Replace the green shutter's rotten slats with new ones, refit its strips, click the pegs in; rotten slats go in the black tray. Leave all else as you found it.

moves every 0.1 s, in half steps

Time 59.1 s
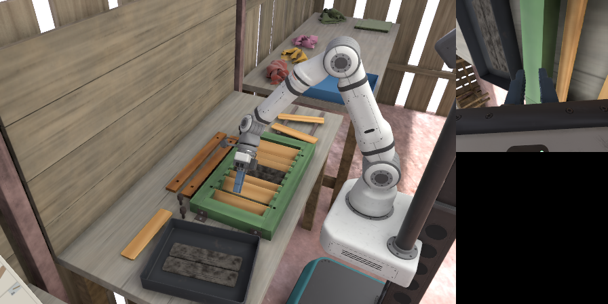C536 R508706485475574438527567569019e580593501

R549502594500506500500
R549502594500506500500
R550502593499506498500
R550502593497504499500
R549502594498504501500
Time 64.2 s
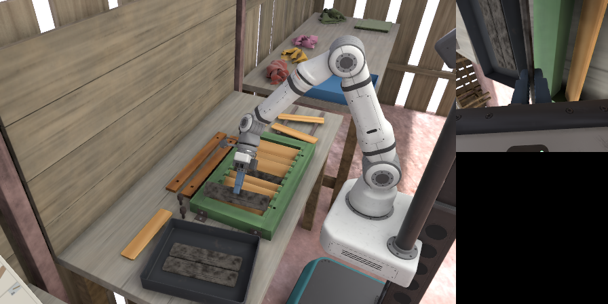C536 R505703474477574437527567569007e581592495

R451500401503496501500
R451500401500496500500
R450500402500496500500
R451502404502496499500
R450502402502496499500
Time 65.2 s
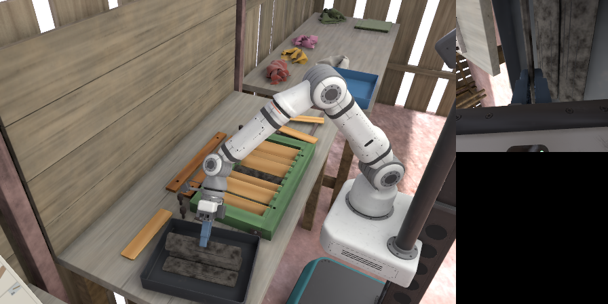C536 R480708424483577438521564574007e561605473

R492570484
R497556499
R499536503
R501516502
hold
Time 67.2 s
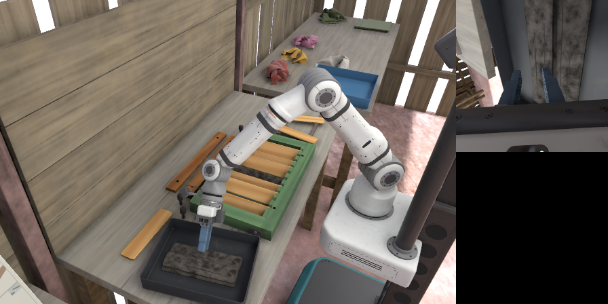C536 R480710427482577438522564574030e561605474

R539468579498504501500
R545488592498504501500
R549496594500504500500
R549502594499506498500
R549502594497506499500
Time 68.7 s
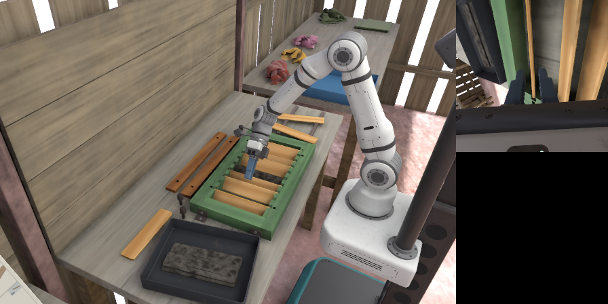C536 R519706503471573438531568567019e586592508

R548502597500504500500
R547506595500506500500
R541522584
R534538570499502498500
R522544547499502498500
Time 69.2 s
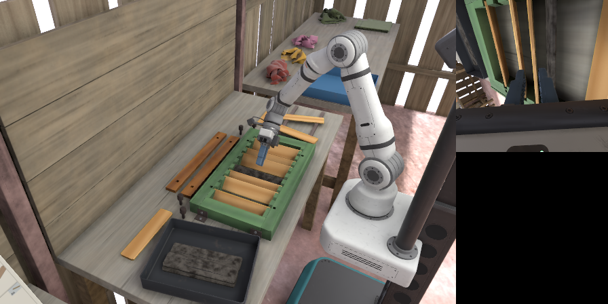C536 R531711526469573439533569565019e589596521

R512536523
R504520507
hold
hold
hold
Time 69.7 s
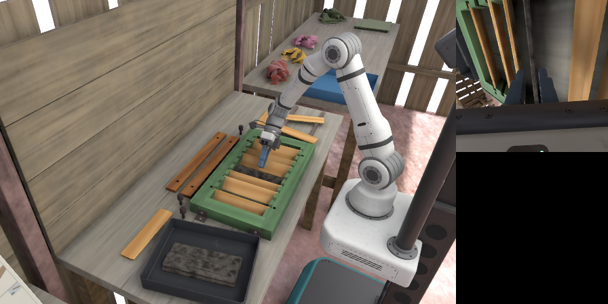C536 R532716530469573439534569564019e587598526

R497506495
R495514489
R492520484
R490524480
R493522481
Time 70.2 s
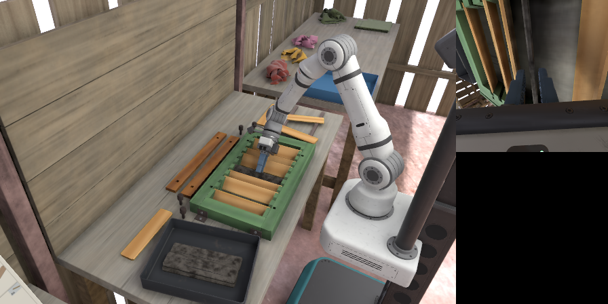C536 R530721526469573439534569564019e584600526

R495516487
R496508493
hold
hold
R500498500500500500481
hold
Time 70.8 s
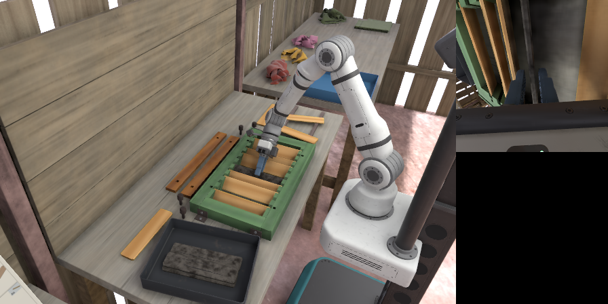C536 R530722525469573439534569565019e583601526

hold
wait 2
R502500499
hold
hold
R505488509498500501500
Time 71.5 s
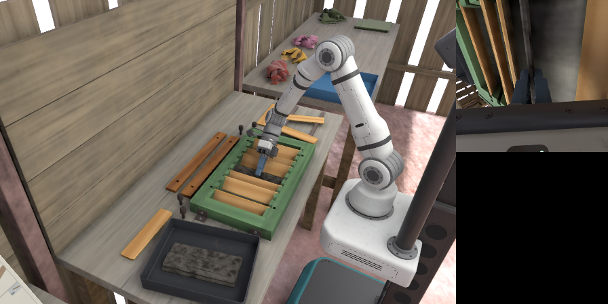C536 R530722525469573439533569565007e583601526

R511476521
R516464532498500501500
R518456536498500501500
R517448536498500501500
R512444528498500501500
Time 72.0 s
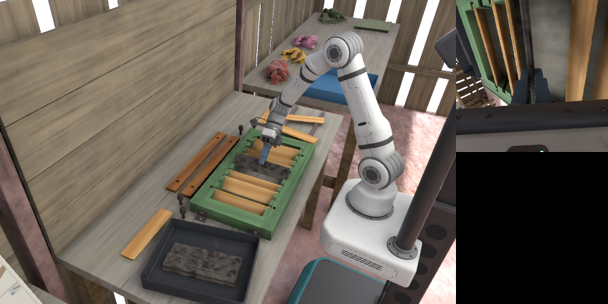C536 R534712533468571438533570564007e590597526

R495444489
R473450448500496500500
R458470418502494499500
R452490408502494499500
R451500404502496499500
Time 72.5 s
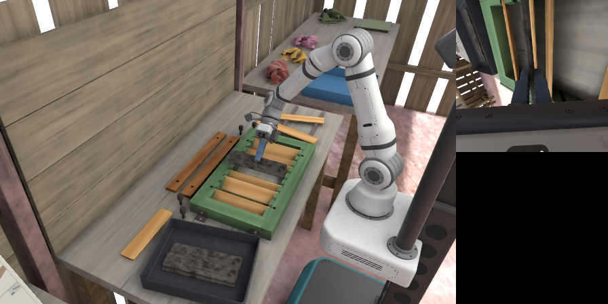C536 R526702519471572437531569565007e591592514

R450500402502496499500
R451500404502494499500
R451500404501494502500
R449502405501496502500
R450502402502496499500
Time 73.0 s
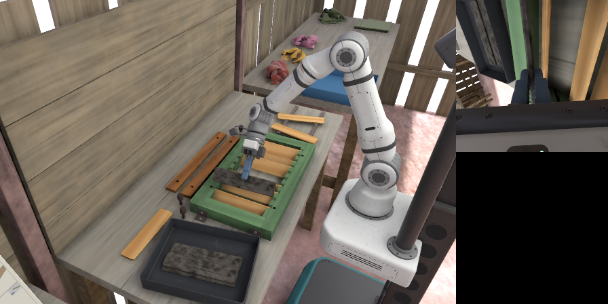C536 R513702493474573437528568568007e585591503

R450502402502494499500
R448500403502494499500
R449500405502494499500
R449500405503496501500
R449502405503496501500
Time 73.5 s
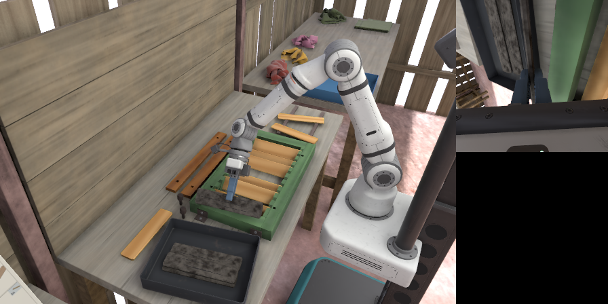C536 R499702466478575438525566571007e577594492

R450502402500494500500
R450502402500494500500
R450506407502496499500
R454526416503496501500
R461552428501496502500
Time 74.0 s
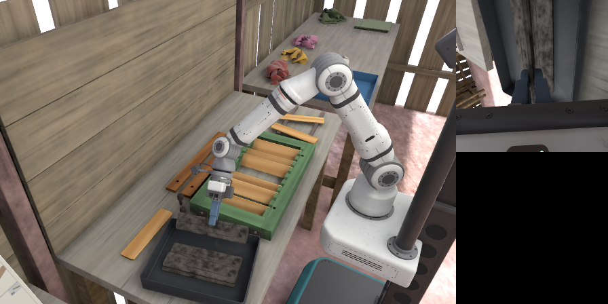C536 R486705441482577438522564573007e567600481

R475568456500498500500
R492570484
R499556498
R501536502
R501518502
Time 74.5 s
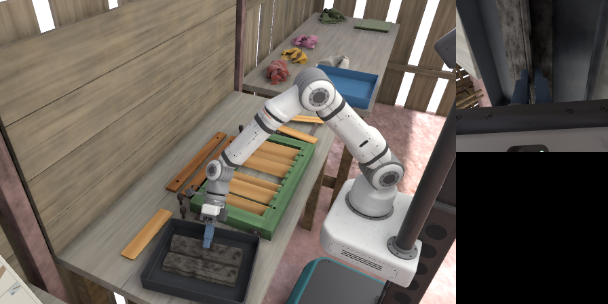C536 R482720435482576438521565573007e557608478

hold
hold
R501508502504500498523
hold
hold
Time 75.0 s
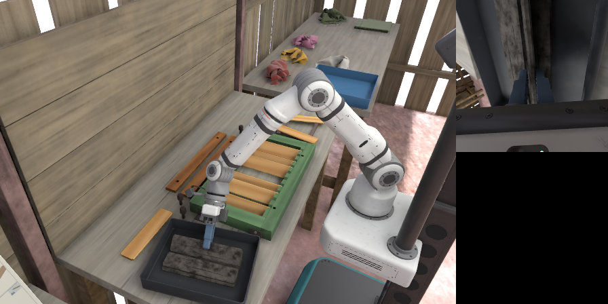C536 R483721435483576438521565573015e556609478

hold
R500498500
hold
R501498502
R503486510
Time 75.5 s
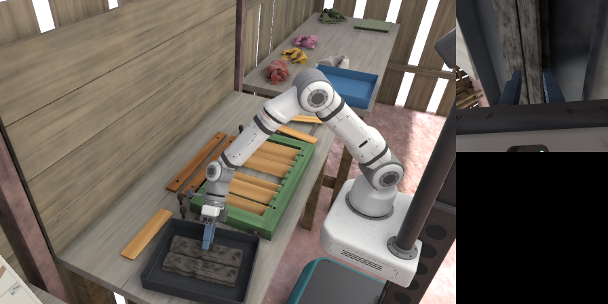C536 R483721435483577438521564574030e556609478

R507470521500500500540
R508440529500500500540
R515422537502500499540
R529438561504500500533
R544470585508500498500
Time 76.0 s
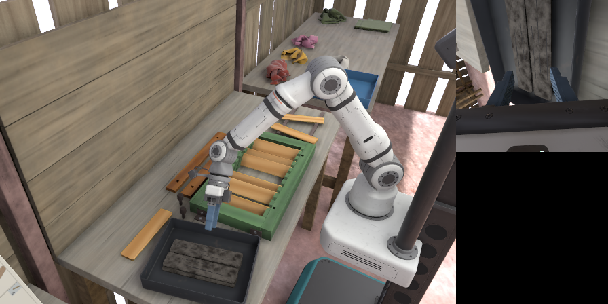C536 R487706445483578440521563575056e567600483

R549492599510498497500
R551500600510498497500
R552502601510498497500
R553502603510498497500
R552504601510498497500
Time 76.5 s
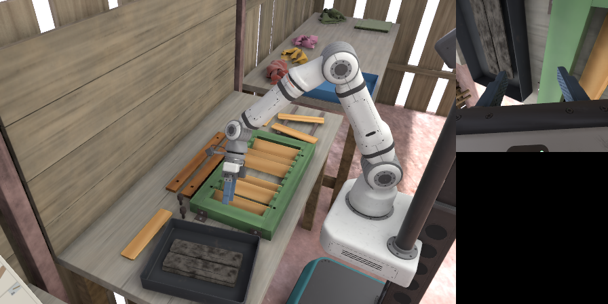C536 R500706472485583446522556580071e577594492

R552504601512500496500
R552502601512500496500
R552502601510498497500
R552502601510498497500
R552502601512498496500
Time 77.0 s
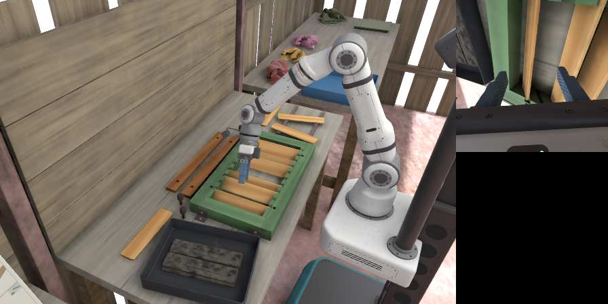C536 R515706500487588454522548585071e585591501

R552502601512498496500
R552502601510500497500
R552502601510500497500
R552502601512498496500
R550502602512498496500
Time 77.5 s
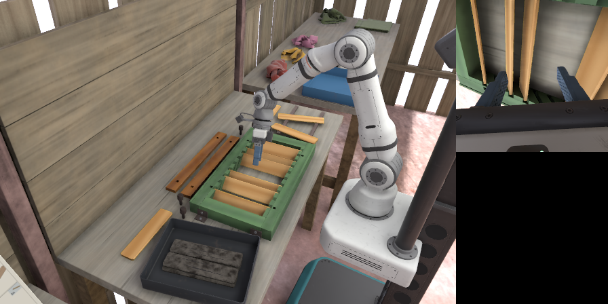C536 R529706527490592462523539589071e591590509

R551502604510498497500
R551502604510498497500
R550502602512500496500
R550502602512500496500
R552502601510498497500
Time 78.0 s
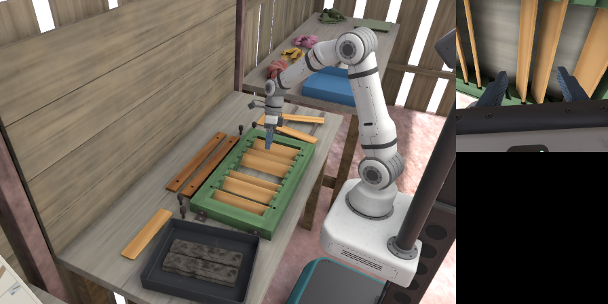C536 R543707554492595471523530593071e595592518

R551502604510498497500
R551502604512498496500
R550502602512498496500
R550502602511500499500
R551504604511500499500
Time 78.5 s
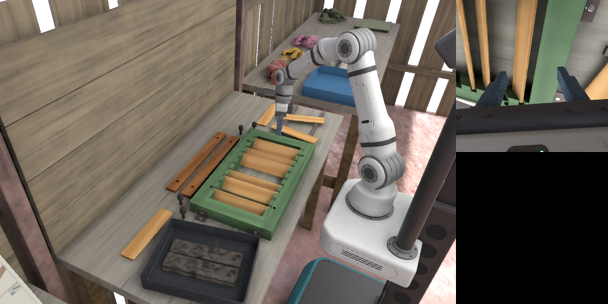C536 R557707582494598480523521595071e599596529

R551502604512498496500
R550502602512498496500
R550502602510500497500
R553502603510500497500
R550502602512498496500
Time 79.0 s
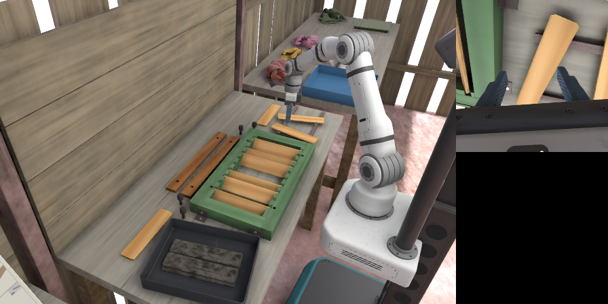C536 R572707610497599488522512597071e603602542

R550500602512498498500
R550500602511500499500
R551502600510500497500
R547502591510498497500
R535506568508498498500
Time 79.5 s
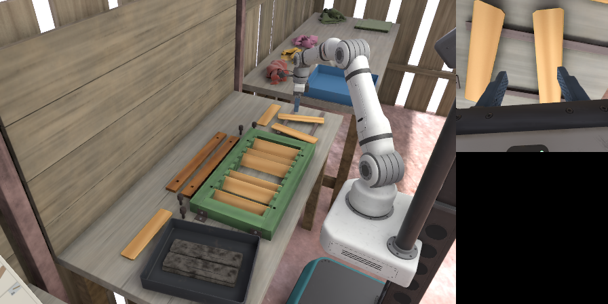C536 R585707636499600497521503598071e607613555

R522510543
R507508519
R503502505502500499500
hold
hold
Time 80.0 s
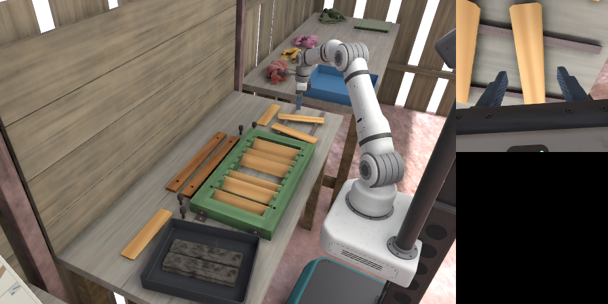C536 R589708642500600500521500598071e608616558

R504510498500500500494
R511524495
R520544490
R524556490
R519556493
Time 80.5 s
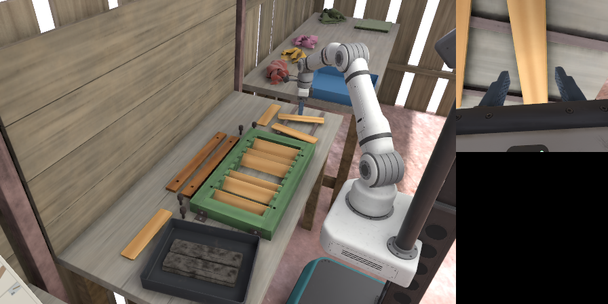C536 R592717641500600499521500598065e609617560

R509548495
R502538499
R500528500
R500514500
hold
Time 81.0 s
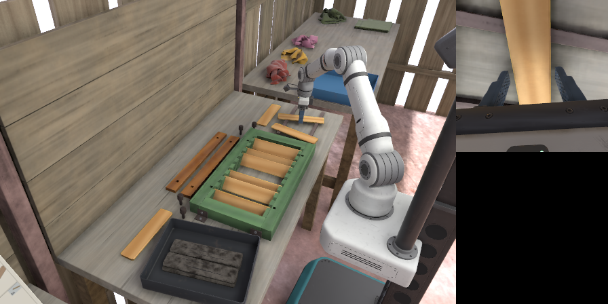C536 R593726640500600500521500598065e609620562

hold
R500500500500500500471
hold
hold
hold
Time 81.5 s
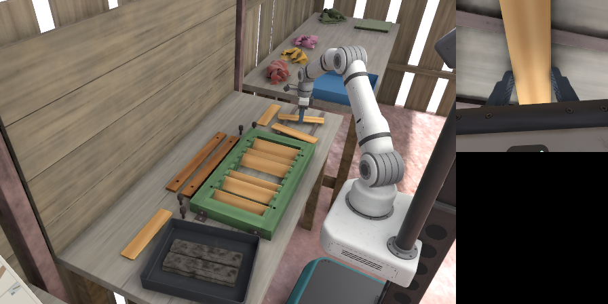C536 R593727640500600500521500598052e609620562

hold
hold
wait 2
R500484500
R500464500
R500434500
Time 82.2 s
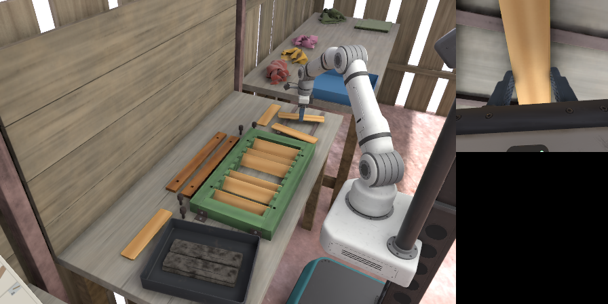C536 R593723640500600500521500598051e609619561

R498416496502500499500
R486416478508502498500
R472430454515506494500
R461458432520508492500
R454486420523508493500
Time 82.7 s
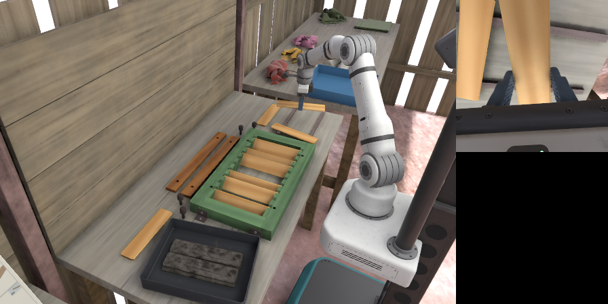C536 R588705631504599510525489596051e608604546

R452500415525508492500
R451498413527508491500
R451498413527508491500
R452498415524508490500
R450498416524508490500
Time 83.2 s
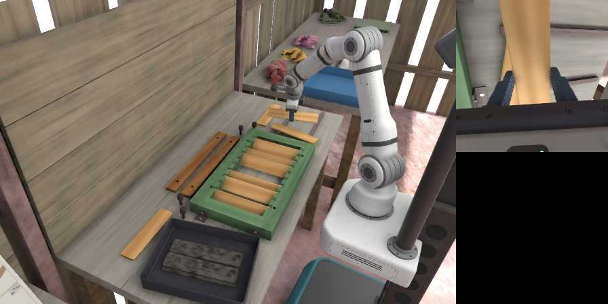C536 R574705608514593533529464589051e602593525

R450496416525510492500
R452496415527510491500
R454496416527510491500
R452496416527510491500
R452500416525508492500
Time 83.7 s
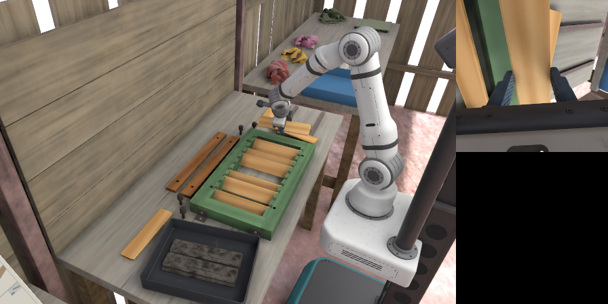C536 R561704585526581553532441574051e594590511

R455512422523508493500
R463524433520508494500
R478532462512504496500
R493532486
R502520499
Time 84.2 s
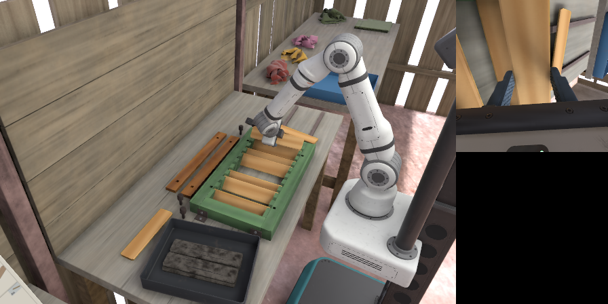C536 R553710571532571563532429563051e582594508

hold
hold
R500500500
hold
R500508500
R500514500
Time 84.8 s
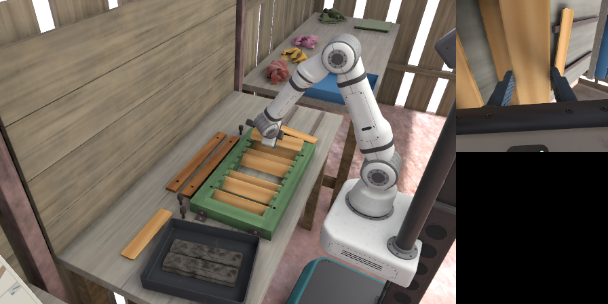C536 R553711571532571563532430563051e581594508

R499518498
R498518496
R496518493
R495516489
R496514488
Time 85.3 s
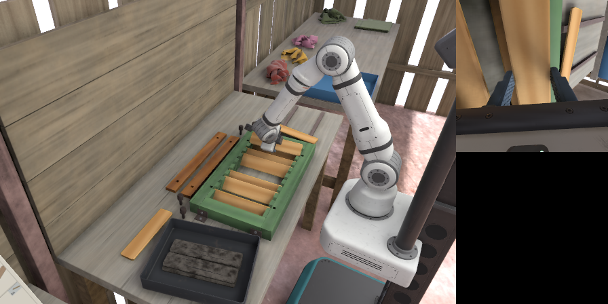C536 R552716569532571563532430564051e578597509

R497512490
R497508495
hold
hold
hold
R501500502502502499510
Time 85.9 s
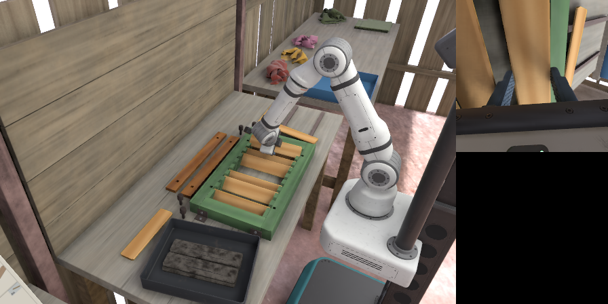C536 R551718568532571563532430563051e576597509

R501500502502502499505
hold
hold
R500502500495500503500
R500506500484500508500
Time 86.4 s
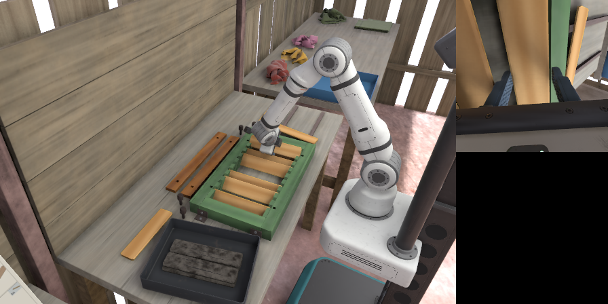C536 R551718568532573561533432565056e576597509

R501508497473500514500
R501508497468500516500
R498504496470500516500
R496496493473500514500
R491476487479500511500
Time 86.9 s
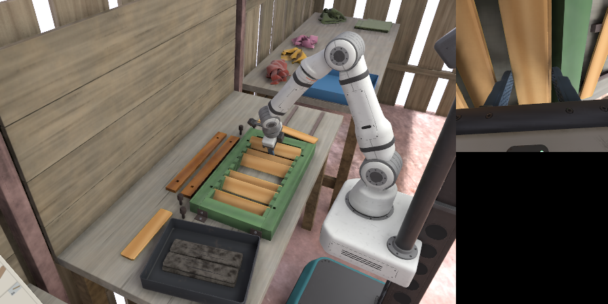C536 R551719566520590539541456580056e585594511

R490450480482500509500
R495440487480502510516
R505450506475504513500
R519468537475506513500
R536488569481508512500
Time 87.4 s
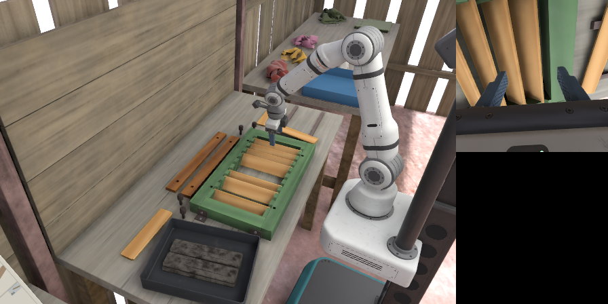C536 R553707570511597520547477585072e597589509

R548498588485510510500
R550502593486510507500
R550502593488510506500
R551502595488512508500
R550500593488512508500
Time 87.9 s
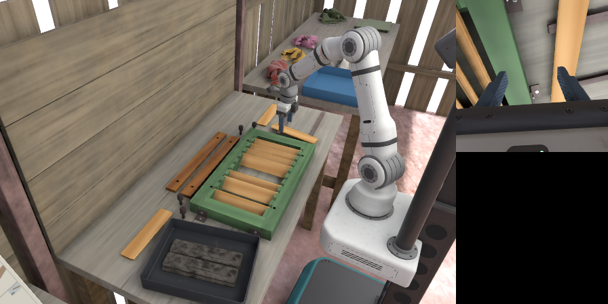C536 R567707595504600506557493582072e601593525

R549500592490510507500
R541502576491508505500
R529504552493506504500
R515504528
R505502511
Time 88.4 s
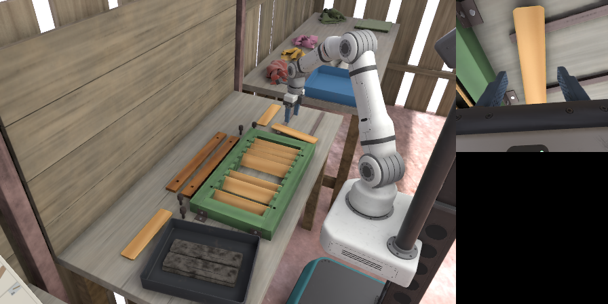C536 R575708610500600500562500579072e604599538

hold
hold
R504510495500502500494
R511524490
R519544484
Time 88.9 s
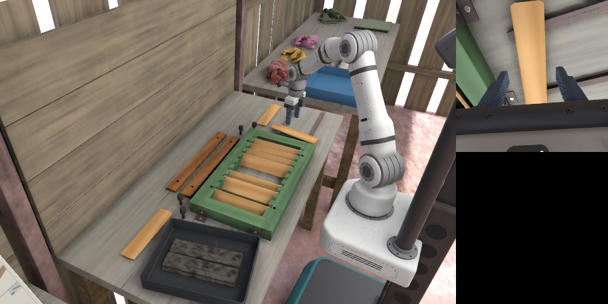C536 R576712609500600500562500578066e604600538

R521558480
R517560485
R510552493
R503540496
R502528499
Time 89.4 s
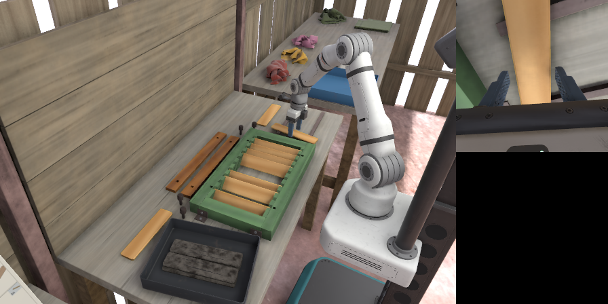C536 R579725606500600500562500578066e603603543

R500514500
R500504500
hold
R500500500500500500471
hold
hold
